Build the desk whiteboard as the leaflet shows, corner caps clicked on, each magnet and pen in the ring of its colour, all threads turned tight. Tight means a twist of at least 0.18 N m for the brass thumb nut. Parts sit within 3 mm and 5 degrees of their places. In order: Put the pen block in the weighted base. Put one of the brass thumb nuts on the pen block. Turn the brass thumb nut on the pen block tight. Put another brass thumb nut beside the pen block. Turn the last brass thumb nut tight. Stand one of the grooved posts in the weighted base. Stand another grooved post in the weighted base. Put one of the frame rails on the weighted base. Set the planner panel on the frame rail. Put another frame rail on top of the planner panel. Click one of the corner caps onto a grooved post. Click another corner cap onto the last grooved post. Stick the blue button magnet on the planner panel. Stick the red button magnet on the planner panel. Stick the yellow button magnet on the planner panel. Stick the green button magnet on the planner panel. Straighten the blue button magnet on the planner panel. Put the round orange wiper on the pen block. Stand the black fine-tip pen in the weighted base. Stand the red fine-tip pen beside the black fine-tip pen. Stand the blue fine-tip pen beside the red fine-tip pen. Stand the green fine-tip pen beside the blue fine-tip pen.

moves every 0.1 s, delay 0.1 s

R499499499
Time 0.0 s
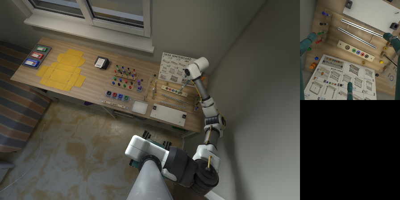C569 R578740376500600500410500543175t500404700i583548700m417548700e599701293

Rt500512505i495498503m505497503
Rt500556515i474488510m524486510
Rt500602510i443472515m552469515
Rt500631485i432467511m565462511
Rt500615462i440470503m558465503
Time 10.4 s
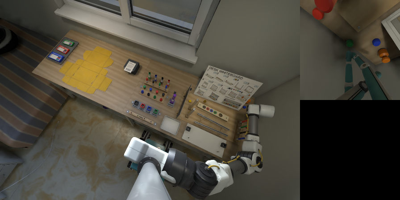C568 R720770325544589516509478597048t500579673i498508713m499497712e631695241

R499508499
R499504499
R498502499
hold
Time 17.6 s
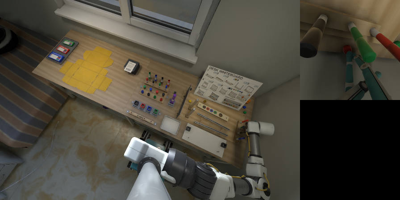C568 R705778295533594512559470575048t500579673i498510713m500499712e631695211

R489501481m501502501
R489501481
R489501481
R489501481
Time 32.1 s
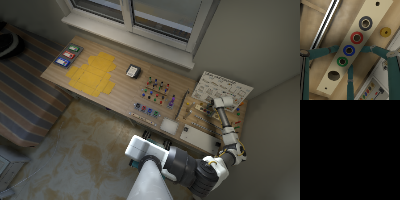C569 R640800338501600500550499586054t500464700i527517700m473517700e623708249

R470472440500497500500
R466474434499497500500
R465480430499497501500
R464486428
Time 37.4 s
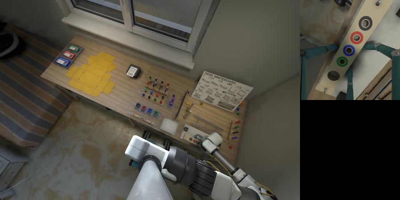C568 R608804272499600500545501589074t500456700i538522700m463522700e632685197

R499477503500496500500
R500477509500489500500
R502480524500479500500
R507482542500470500500
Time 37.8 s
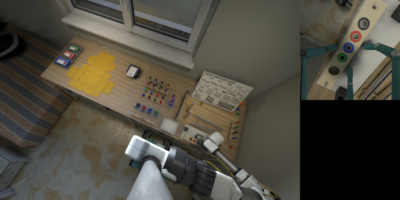C568 R608798273499600500541501591074t500456700i538522700m463522700e633681197

R510484560500464500500
R512486572500461500500
R512488578500460500500
R513489580500459499500
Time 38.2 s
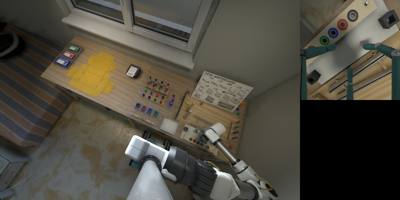C568 R612793290499600500503500600074t500456700i538522700m463522700e633690207

R513492580500458499500
R515495580501457499500
R515499580501457500500
R516501580501458500500
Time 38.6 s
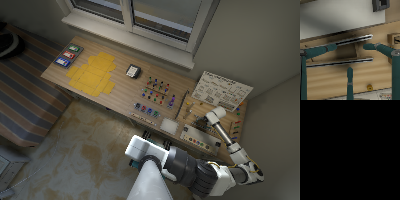C568 R618791321499600499450500587074t500456700i538522700m463522700e630701235

R516503580501458499500
R516504580501458499500
R515506574501459499500
R512508563501460499500
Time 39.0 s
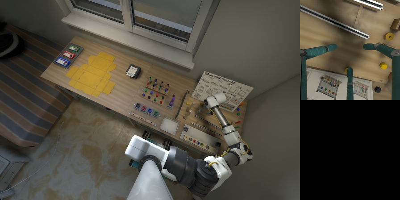C568 R623792345499600499418500558074t500456700i538522700m463522700e625702255

R509512544501467499500
R505515524501478499500
R502515509501489499500
R500511501
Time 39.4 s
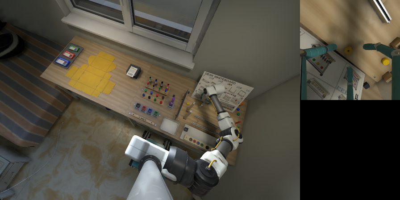C569 R627796362499600499402499521074t500456700i538522700m463522700e618701273

R499507499
R499504499
R499502499
hold
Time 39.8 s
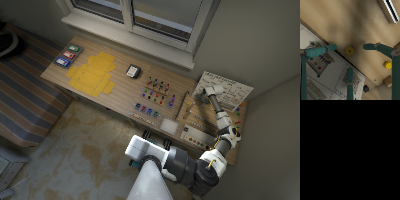C569 R628800363500600500402500517074t500456700i538522700m463522700e616702274

hold
hold
R499506499t500503500i497499500m502498500
R499513499t500509500i493496500m507496500
R499517499t500512500i490494500m511494500
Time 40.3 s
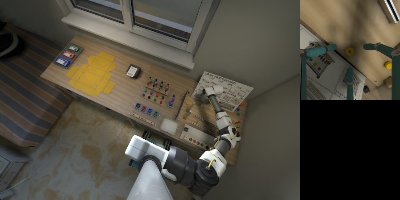C569 R628800363500600500402500517074t500457700i537522700m463522700e616702274

R499516500t500513500i490494500m511494500
R499512499t500504499i496497499m504497499
R499508499t500512497i485491496m514492496
Rt500502500i497498500m502499500
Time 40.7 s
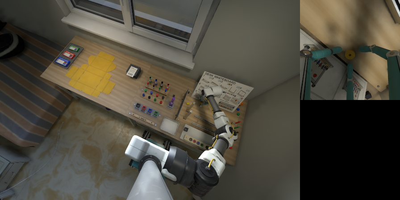C569 R628807362500600500402500518047t500471699i526515699m474515699e613704276

Rt500509498i491495498m510494498
Rt500496501i505503502m495503502
hold
hold
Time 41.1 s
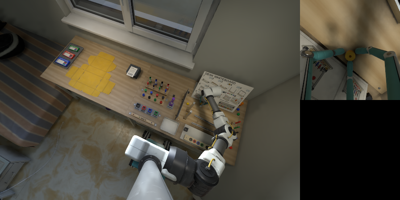C569 R628808362500600500402500518030t500478698i519511698m482510698e612704276

Rt500502501i498499501m502499501
Rt500504500i496498500
Rt500504500m504497500
Rt500505500i495497500m505497500
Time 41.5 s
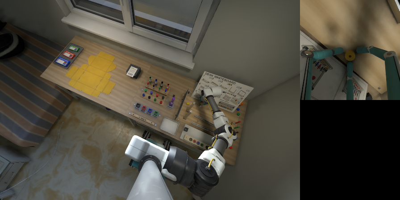C569 R628808362500600500402500518036t500476700i521512700m479512700e612704276

Rm505497500
Rt500505500i496498500m505497500
Rt500505500i495497500m505497500
Rt500505500m505497500
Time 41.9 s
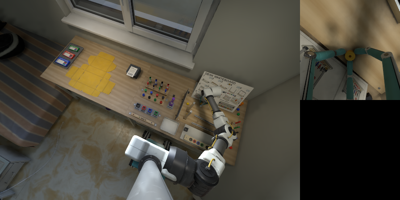C569 R628808362500600500402500518025t500481699i516509700m484509700e612704276

Rt500504499i494497498m507496498
Rt500513495i483490493m518490492
Rt500522491i472484487m529484486
Rt500524490i469482485m531482484
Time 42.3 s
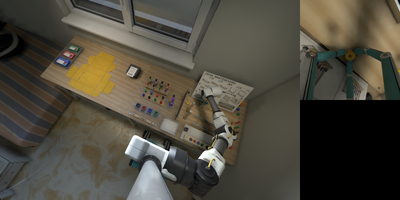C569 R628807362500600500402500518021t500483699i515508700m486508700e612704276

R498497499
R498488499t500521492e505494499
R499479498500498500500i468483484e511490495
R500475489500490500500
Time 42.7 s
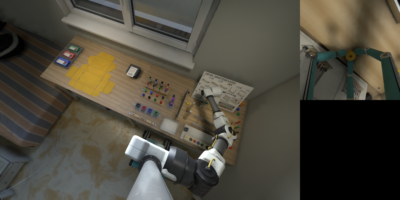C569 R628807362500600500402500517019t500485698i515508700m487509700e613704276

R501476476500481500500
R503479456500476500500
R504480438500475500500
R505483426500476500500
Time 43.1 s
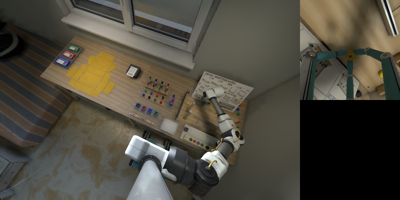C569 R628799356500600500400500500019t500485698i514509699m486508700e621700267

R505485422500476500500
R505487421500474500500
R504489420499473501500
R504489419499473501500
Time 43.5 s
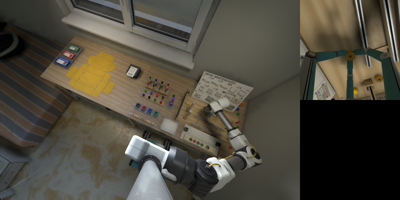C569 R630794331501600501404501472019t500485698i514509699m486508700e633694242

R504490419499474501500
R504490419500475500500
R504491419499476500500
R504491420499477500500
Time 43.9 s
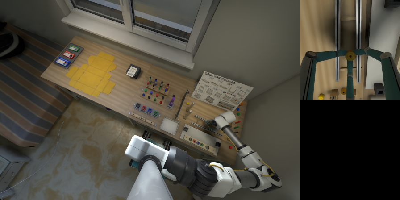C568 R632791303501600501418501443019t500485698i514509699m486508700e638682219

R504492420499478500500
R504493421500478501500
R504494423500478501500
R503497434500480500500
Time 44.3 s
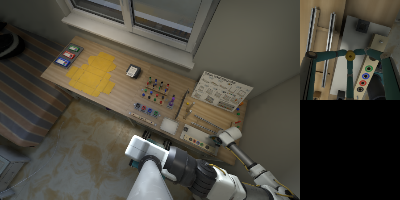C568 R633789276501600500436501423019t500485698i514509699m486508700e639665200

R502502448499483500500
R500509468499489500500
R500513484
R499512495500498500500
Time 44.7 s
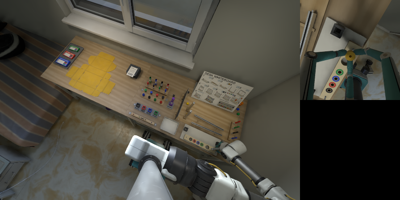C568 R635790257500600500454500411019t500485698i514509699m486508700e637653192

R499509499
R498505500
R498503500
hold
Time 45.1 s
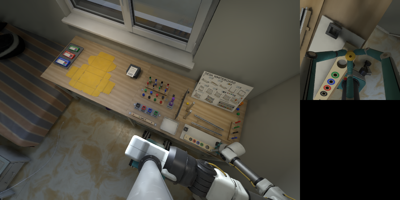C568 R635794256500600500455500411019t500485698i514509699m486508700e637655192

hold
R499499499
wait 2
R499501500
R499503500
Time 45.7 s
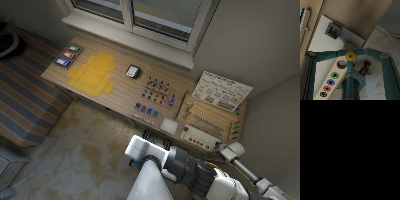C568 R635794256500600500455500411019t500485698i514509699m486508700e637655192

R498504500t500520493i469482485m532482484
R498503500
R498503500
R498503500
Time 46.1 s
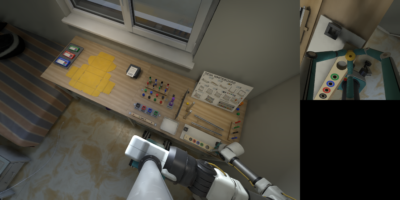C568 R635796256500600500455500411019t500485698i514508699m487508700e637656193

R499504499
R499504499
R499504499
R499503500
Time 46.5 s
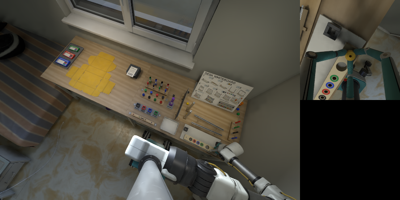C568 R635798256500600500455500411019t500485698i514508699m487508700e637657193

hold
R499500500
hold
hold
R499499499500511500500t500517495i473486488m527484487
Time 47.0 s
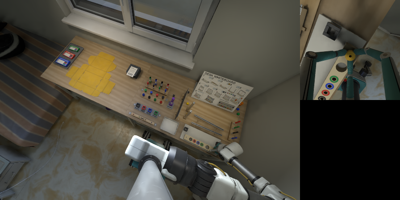C568 R635798256500600500455500411019t500485698i514508699m487508699e637658194

R499499499500524500500t500514496i476488490m524486489
R499499499501543500500t500512496i478489491m521487490
R499499500501557500500t500512496i480491491m520488491
R499499500500566500500t500511497i481491492m518489492
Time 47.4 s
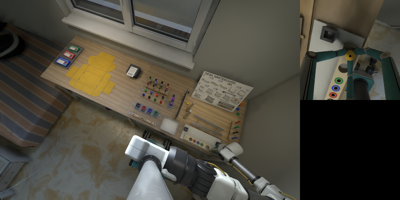C568 R635798256500600501429500429020t500484699i514508699m487508699e637658193

R499499500500570500500t500510497i482492493
R499499500500571500500m517490493
R499499500500571500500i483493494m516490493
R499499500500571500500t500509497
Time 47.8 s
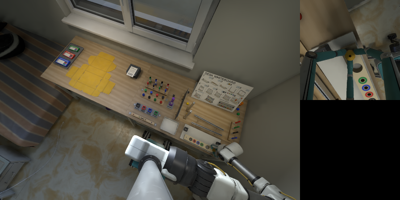C568 R635798256500600501400500492020t500484699i515508699m487508699e637658193

R499500500500571500500
R499499500500571500500
R499499500501571500500
R499499499501571500500m515491494
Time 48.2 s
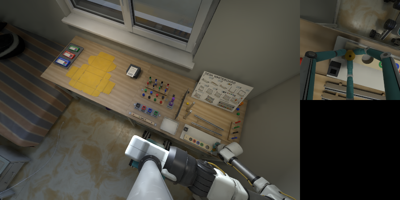C568 R635799256500600500427500569020t500483699i515508699m487508699e637658194

R499499499501571500500
R499499500500571501500
R499499500500571501500
R498499500500571501500
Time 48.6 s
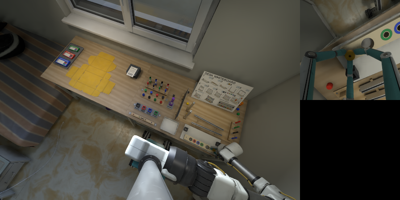C568 R635799256501600500502500600020t500483699i515508699m486508699e637658193

R498499500501571500500i484494494m514491494
R498499500501571500500
R498499500500571500500m515491494
R499499500500571500500
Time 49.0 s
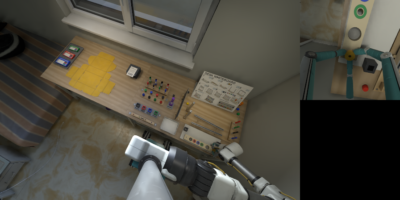C568 R635799256500600501582499557020t500483699i514508699m486507699e637658194

R499499500500571500500
R498499500501571500500
R498499500501571500500
R499499500501571500500
